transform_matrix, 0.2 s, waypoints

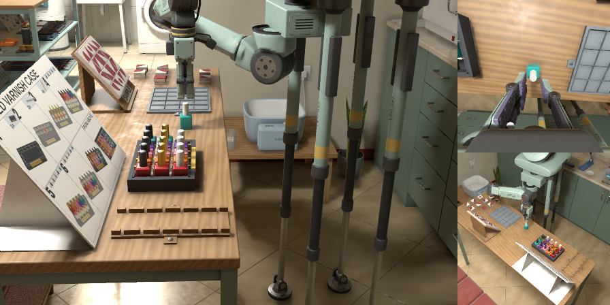R 520 149 109, 0 0 -100, -11 -99 0, 27. Base. Camera 737 1594 562, -21 -89 -40, -97 23 1
matrix: 0.994 -0.111 -0.001 0.520 -0.111 -0.994 0.000 0.149 -0.001 0.000 -1.000 0.109; gripper: 0.027
base: 0.000 0.000 0.000

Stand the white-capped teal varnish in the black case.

matrix: 0.994 -0.111 -0.001 0.520 -0.111 -0.994 0.000 0.149 -0.001 0.000 -1.000 0.100
